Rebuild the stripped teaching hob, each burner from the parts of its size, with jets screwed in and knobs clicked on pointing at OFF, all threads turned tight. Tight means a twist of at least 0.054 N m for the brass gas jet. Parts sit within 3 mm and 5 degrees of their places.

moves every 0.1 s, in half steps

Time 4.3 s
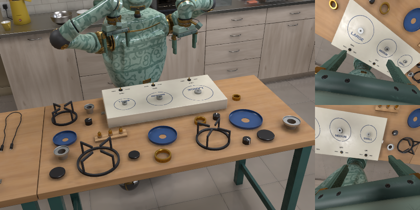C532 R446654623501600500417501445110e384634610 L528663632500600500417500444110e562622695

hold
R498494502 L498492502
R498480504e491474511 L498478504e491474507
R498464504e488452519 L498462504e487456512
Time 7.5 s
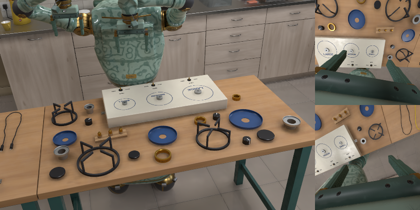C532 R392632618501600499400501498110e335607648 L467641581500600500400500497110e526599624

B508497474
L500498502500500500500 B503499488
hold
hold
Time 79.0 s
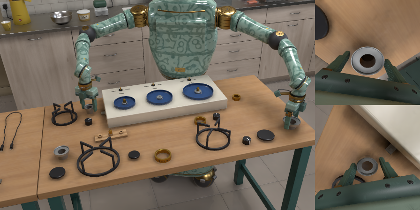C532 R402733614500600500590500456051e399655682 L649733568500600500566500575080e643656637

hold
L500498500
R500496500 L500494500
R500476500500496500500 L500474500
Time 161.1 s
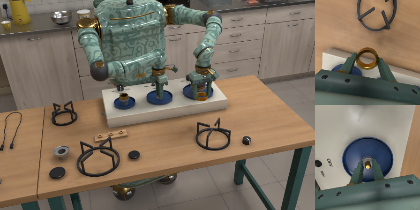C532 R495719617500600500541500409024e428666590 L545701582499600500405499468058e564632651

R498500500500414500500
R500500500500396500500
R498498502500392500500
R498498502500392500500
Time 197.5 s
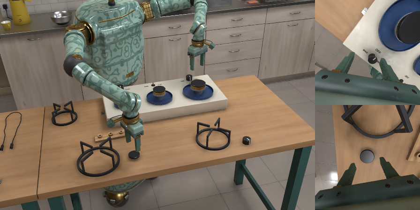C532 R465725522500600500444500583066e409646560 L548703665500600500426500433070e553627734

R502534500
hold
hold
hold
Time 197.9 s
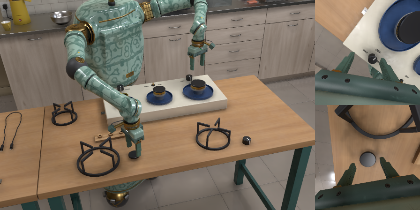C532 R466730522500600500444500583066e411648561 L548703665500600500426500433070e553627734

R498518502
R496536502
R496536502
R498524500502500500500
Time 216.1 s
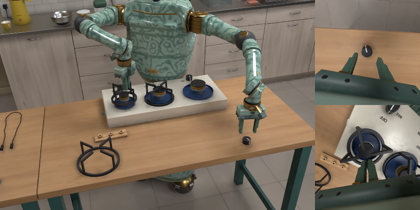C532 R455699603500600500553500585007e403631652 L591725541499600501400499494052e596643609

L500534498
L500510500
hold
hold
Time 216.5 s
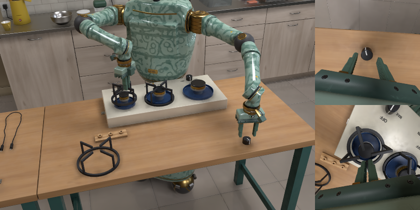C532 R455699603500600500553500585007e403631652 L591728541499600500400499494052e594646608

R500512502 L502512500
R500526504 L504526500
R500526502 L502530500500498500500
R500518502 L500522502
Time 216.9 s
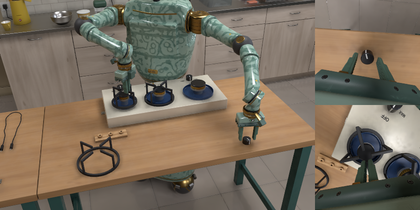C532 R455704603500600500553500585007e403633652 L592733541499600500400499493052e593648607

R500514502 L500516502
R500510502 L500512502500500498500
L500506500
hold
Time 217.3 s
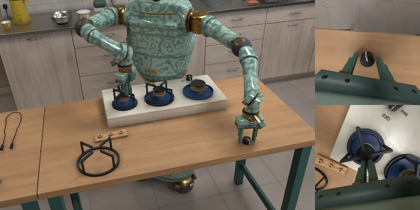C532 R455706603500600500553500585007e403635651 L592735541500600500400500493052e591650607

hold
R500500502500500500511 L500498502500500500472
hold
hold
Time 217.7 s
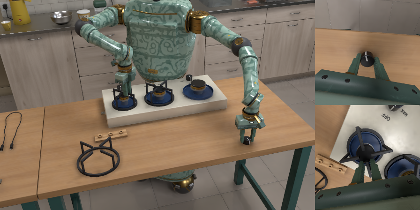C532 R455706604500600500553500585018e403635651 L592735541500600500400500493035e591650607

hold
R500498502
R500486502
R498474502 L500496502
R498466500 L500480502
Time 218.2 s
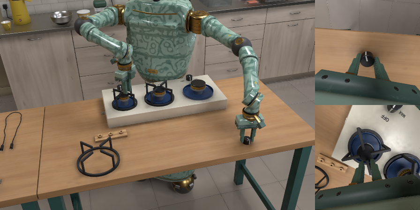C532 R455703604500600500553500585018e403634652 L592735541500600500400500493035e591650607

R500468502 L500460500
R500478502 L500438500
L500420502
L500412502
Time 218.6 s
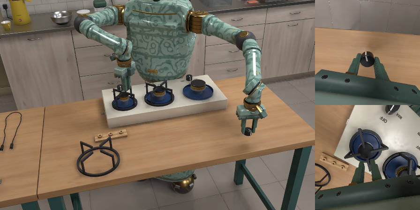C532 R455699604500600500553500585018e403631652 L592721541500600500400500492035e596644609

L500408502
L500410502
L500414502e507464505
L500426500
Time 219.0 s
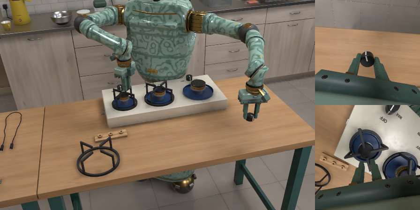C532 R455699604500600500553500585018e403631652 L592702541500600500400500492035e599636612

L498446502
L500472502
L500488500
hold
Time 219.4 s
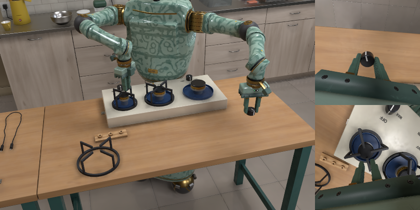C532 R455699604500600500553500585018e403631652 L592697541500600500400500492035e600634612

hold
hold
B500498504
B499496511
B498492520
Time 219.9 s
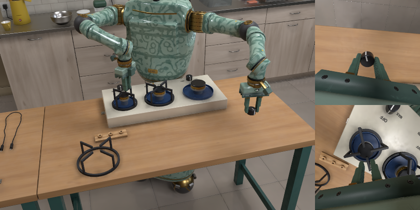C532 R456699603500600500551500586018e403631651 L593697542500600500400500491035e600634614

B497489528
B497486536
B496483542
B496480549
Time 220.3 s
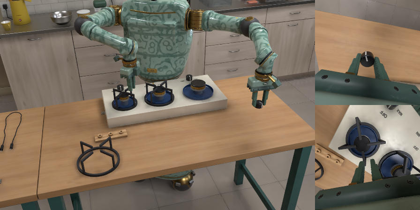C532 R462699603500600500542500591018e405631645 L605697556500600500402500481035e605634628

B495477556
B495475563
R500498502 B495473567
B495471571
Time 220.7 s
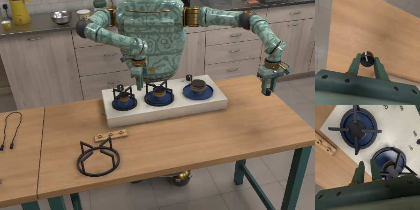C532 R473699603500600500525500597018e409631634 L623697584500600500407500463035e609634654

B494469576
L498498502 B494468579
B494467582
B494467583
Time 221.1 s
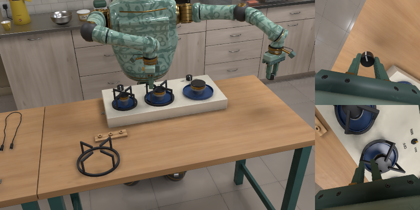C532 R487699607500600500502500600018e418631622 L637697623500600500418500442035e607634689

B494466584
B494466584
B494467581
B494467581
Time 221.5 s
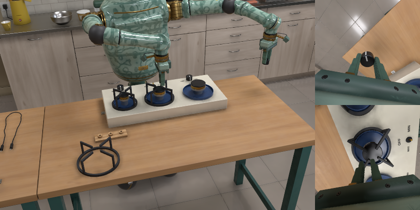C532 R500699614500600500477500597018e429631611 L641697667500600500435500424035e596634723

B495469578
B495470574
B495472570
B495474565
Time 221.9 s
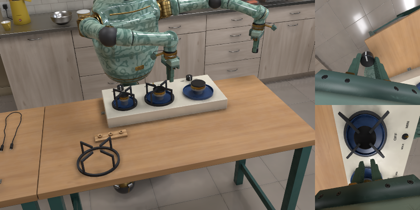C532 R510699623500600500455500590018e442631605 L636697707500600500454500411035e579634751

B495476561
B495478555
B496481548
B496484539
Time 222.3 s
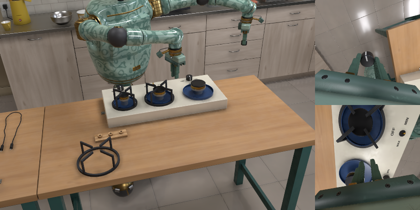C532 R516699632500600500441500581018e452631602 L626697735500600500469500405035e563634769

B497487533
B498490525
B499493516
B499496508
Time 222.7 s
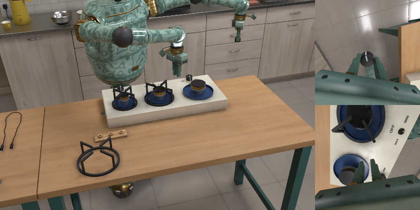C532 R519699636500600500435500576018e457631601 L620697747500600500477500403035e554634776

hold
hold
hold
R484500482
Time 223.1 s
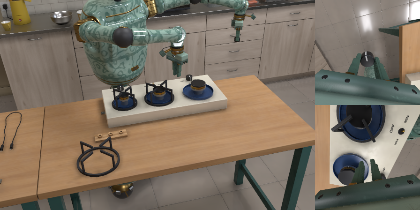C532 R519699636500600500435500576018e457631601 L620697748500600500477500403035e554634776

R467500461500498500500
R453498439500496500500
R443498426500494500500
R439498420500494500500
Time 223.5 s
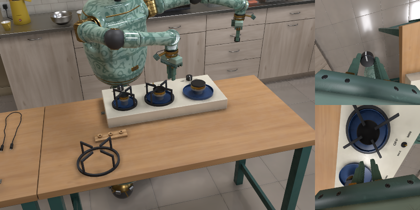C532 R510699624500600500433500574018e446630592 L620697747500600500477500403035e554634776

R434498417500494502504
R434498415500494502500
R434500415500494500500
R434500415500494500500
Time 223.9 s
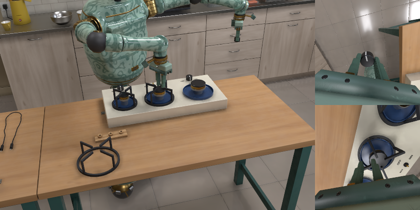C532 R496699606500600500429500571022e428629583 L620697747500600500477500403035e554634776

R434500417500494502500
R434498417
R434498415500496500500
R434498415500494500500
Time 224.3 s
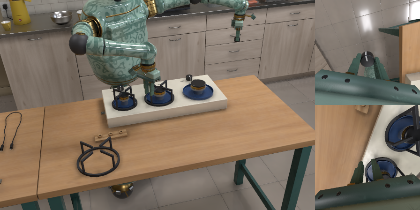C532 R481699587500600501427500568022e411629579 L620697748500600500477500403035e554634776

R436500417498494500500
R436500417498494502500
R436498417500494502500
R436498415500494500500
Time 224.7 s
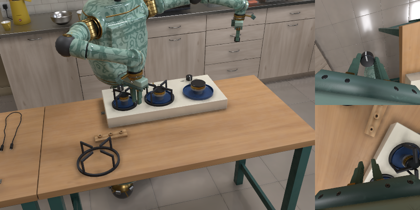C532 R468699569500600501423500564022e397630579 L620697748500600500477500403035e554634776

R434500415498494500500
R434500415498494500500
R436498417500496500500
R436500417500496500500
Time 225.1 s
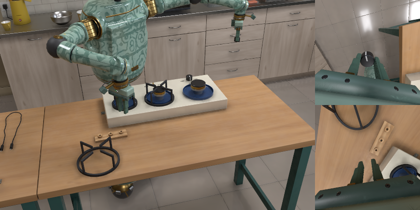C532 R453699551500600501421500561022e388631580 L620697747500600500477500403035e554634776

R436504415498494500500
R436510415498494502500
R438520418500494502500
R446538428500494500500
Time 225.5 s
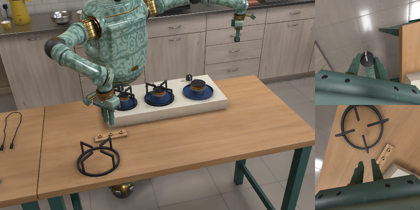C532 R439701532500600501418499558022e387633580 L620697747500600500477500403035e554634776

R453552437498494500500
R469556459498496500500
R486552479498496500500
R497532494
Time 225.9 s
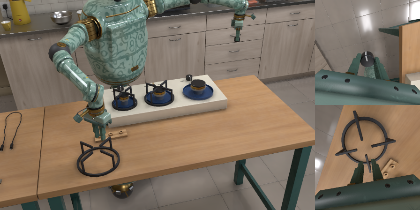C532 R432713523500600501416500555022e390639579 L620697747500600500477500403035e554634776

hold
R500500500
hold
R500502500 L496498498
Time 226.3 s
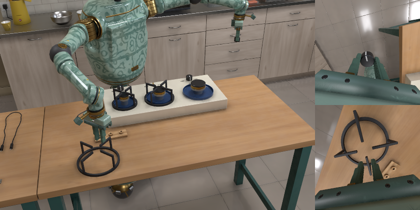C532 R432714522500600500416500555022e391640579 L620697747500600500477500403035e554634776

R500518500 L480498486500506500500
R500532500 L461498472500512500500
R500532500500502500500 L439498459500518500500
R500524500 L423500446500524500500
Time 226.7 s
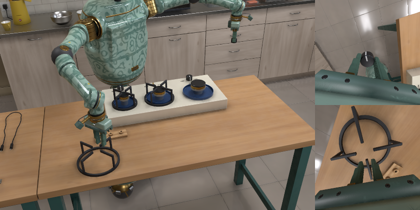C532 R432720522500600500416500555022e392642578 L612697742500600501470501405035e552633781

L415500441500528502500
R500502500500500498478 L413500439500528502500
L412498437498528502500
L410498436498528502500
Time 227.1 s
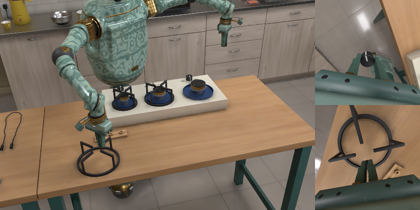C532 R432721522500600500417500555006e393643578 L594697729501600500451501413035e550634786

L410500436500528502500e503488492
L410500436500528502500e506486481
L412500437500528502500e509486475
R498496500 L410500438500528502500
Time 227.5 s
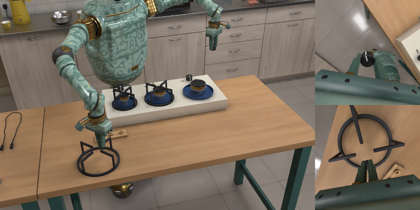C532 R432721522500600500417500555007e393643579 L575697715501600500434501425035e551631782

R498480500 L412500435500528502500
R498456500 L412500435498526502500
R500428500 L408500438498528500500
R500410502e488456501 L413498441500528500500
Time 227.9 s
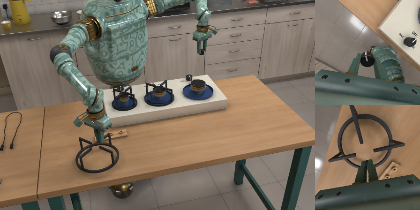C532 R432714522500600501417500555007e390639579 L556697701501600500420501440035e555628772

R500398500 L412500437500528502500
R500398500 L412500437498526502500
R500402500 L410500438498528502500
R500406500 L412498437500528500500
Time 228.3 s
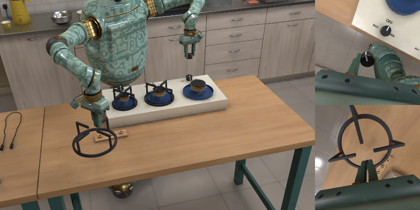C532 R432693522501600501417500555007e388630580 L537697687500600500409500458035e558625755

R500418500 L412500437500528500500
R500436500 L412500437498528502500
R502462500 L410500438498528502500
R502484502 L412500437498526502500
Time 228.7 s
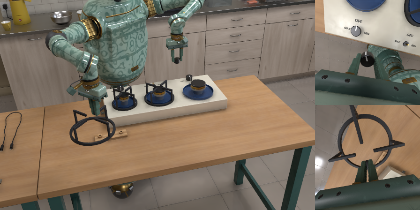C532 R432680522501600501417500555007e389625581 L519697674500600500403501478035e556622732

L410502436500528502500
L412504435500528500500
R498494500498500502500 L412512437498528500500
L415522439498528500500
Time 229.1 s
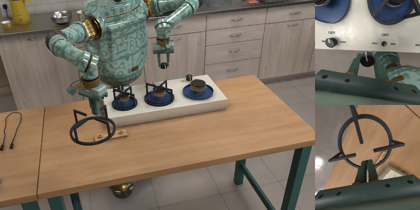C532 R432680522500600501417500555007e389625581 L500698660500600501400500498035e547622710

L425542446498526500500
R500496502498500500500 L437558455498526502500
L460562470498522502500
L482554486498516500500
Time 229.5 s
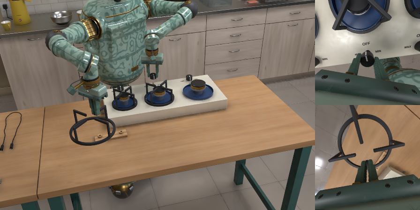C532 R432681522500600500417500555007e389625581 L487709650500600501401500517035e539632695

L494532497498508500500
hold
L500500502
hold
hold
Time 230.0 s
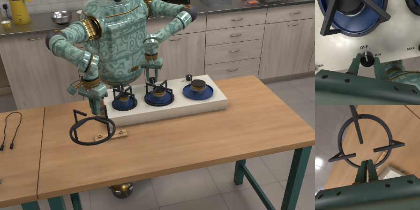C532 R432681522500600500417500555007e389625581 L486713650500600500402500520035e538635694

hold
R500492502
R500492504
hold
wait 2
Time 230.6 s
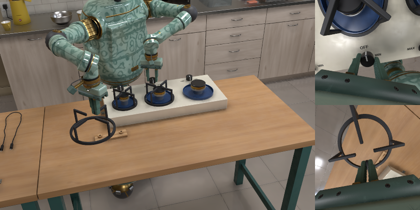C532 R432680522500600500417500555007e389625581 L486713650500600500402500520035e538635694

L501500512
L504502522
L504508520
L502512514500502500500
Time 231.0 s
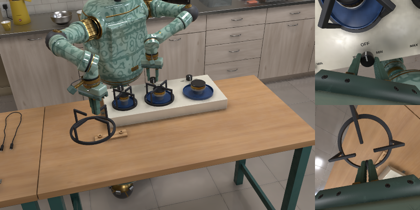C532 R432680523500600500417500555007e389625581 L487715653500600500402500520035e540636696

L501516508
L500516504
L498516502
L500516502
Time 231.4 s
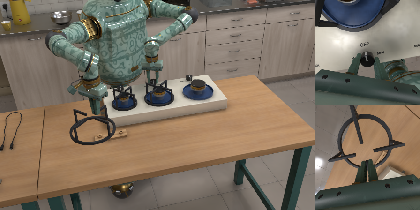C532 R432680522500600500417500555007e389625581 L486718654500600500402500521035e540638696

L500516502
L500518502
L500522502
L500528502
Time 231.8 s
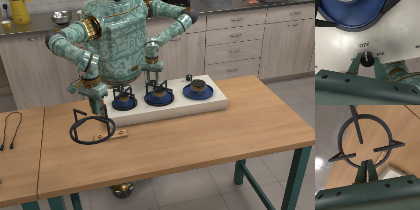C532 R432680523500600500417500555007e389625581 L486720654500600500402500521035e540639696

hold
hold
L502512502
L502506502
L502500502
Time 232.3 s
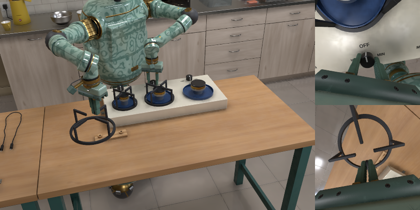C532 R432680523500600500417500555007e389625581 L486720653500600500402500521035e540640696

L502496502
hold
hold
L500498502500500500500
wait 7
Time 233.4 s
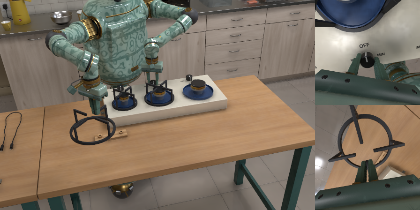C532 R432680522500600500417500555007e389625581 L486720653500600500402500521035e540640696

R516494518498492500500 L500498502500500500514
R537496538498484500500
R555494560498478502500
R567494573500472502500
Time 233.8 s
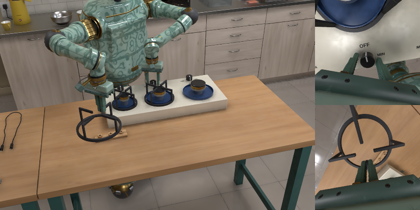C532 R439680529500600500412500547007e388625581 L486720653500600500402500521049e540640696

R573494580500468500500
R575496580500468500500 L498496502
R576496582500468500500 L498474502
R576494582500468500500 L500446502
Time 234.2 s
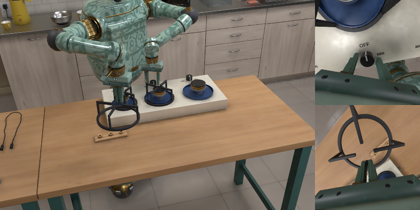C532 R456681546500600500403500524007e392623581 L486718653500600500402500521049e540638696

R574494582500468500500 L502420504
R576496582498466500500 L502402504
R576496582498468500500 L507394507
R576496582500468500500 L512394515502500500522
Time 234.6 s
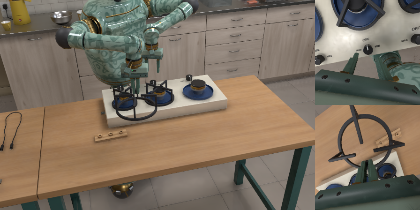C532 R472681564499600500400499500007e402621580 L487698654500600499402500521049e540623699

R575494580500468500500 L525400527
R575494580500468500500 L541408540
R578494582498468500500 L559426556e536464585
R576496582498468498500 L570448565
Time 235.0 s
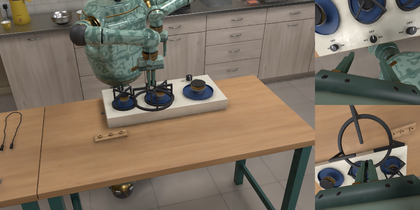C532 R488681581499600500403499476007e417619582 L495679662500600500402500521071e545611713

R578496582500466498500 L579468572
R575496580500468500500 L581484575
R575494580498468500500 L581494577
R576494582498468500500 L583498577
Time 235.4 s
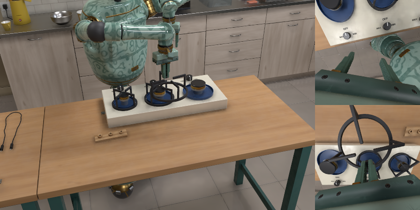C532 R505681598499600500412499452007e435618588 L513674677499600500402500521071e553612737

R575494580500468498500 L583500577
R575496578500468498500 L583502577
R575498578498468498500 L583502577
R577498580498468498500 L583502577
